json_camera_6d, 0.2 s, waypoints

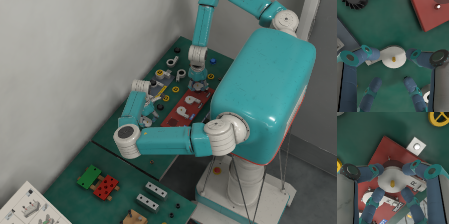R 134 -121 1970, 6 56 82, 68 58 -44, 38, tips 0 -26 123, 26 0 122, 0 26 122, -26 0 123. L -97 27 1892, 5 56 83, 95 23 -22, 51, tips 0 32 123, 32 0 123, 0 -33 124, -32 0 123. Base. Camera 2415, -6 -56 -83
{"right": {"position": [0.134, -0.121, 1.970], "rotation": [0.727, -0.589, 0.353, 0.684, 0.580, -0.442], "gripper": 0.038, "thumb": [0.000, -0.026, 0.123], "index": [0.026, 0.000, 0.122], "middle": [0.000, 0.026, 0.122], "ring": [-0.026, 0.000, 0.123]}, "left": {"position": [-0.097, 0.027, 1.892], "rotation": [0.312, -0.796, 0.518, 0.949, 0.232, -0.216], "gripper": 0.051, "thumb": [0.000, 0.032, 0.123], "index": [0.032, 0.000, 0.123], "middle": [0.000, -0.033, 0.124], "ring": [-0.032, 0.000, 0.123]}, "base": [0.000, 0.000, 0.000]}

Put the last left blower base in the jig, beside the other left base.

{"right": {"position": [0.135, -0.117, 1.977], "rotation": [0.728, -0.588, 0.352, 0.683, 0.581, -0.443], "gripper": 0.036, "thumb": [0.000, -0.024, 0.122], "index": [0.025, 0.000, 0.122], "middle": [0.000, 0.024, 0.122], "ring": [-0.025, 0.000, 0.122]}, "left": {"position": [-0.094, 0.035, 1.902], "rotation": [0.329, -0.792, 0.515, 0.943, 0.245, -0.225], "gripper": 0.051, "thumb": [0.000, 0.032, 0.123], "index": [0.032, 0.000, 0.123], "middle": [0.000, -0.033, 0.124], "ring": [-0.032, 0.000, 0.124]}, "base": [0.000, 0.000, 0.000]}
